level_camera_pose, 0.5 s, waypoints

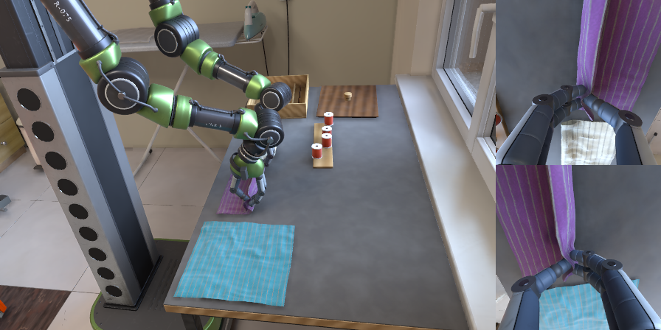R -60 698 875, 5 100 -1, 98 -5 -18, 0, tips 0 -17 143, 12 -4 144, -12 -5 144. L -29 699 1054, 5 100 -1, -98 5 18, 0, tips 0 14 143, 12 2 144, -12 1 145. Base. Camera 729, -6 55 83, 99 11 0
R485675469505600499598495482000t500500500i500500500m500500500 L493675514505600499402505518000t500500500i500500500m500500500 B500500500

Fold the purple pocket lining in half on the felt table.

R487676468504600500598496482000t500515494i500489494m500489494 L495676513504600499402504518000t500485494i500511494m500512494
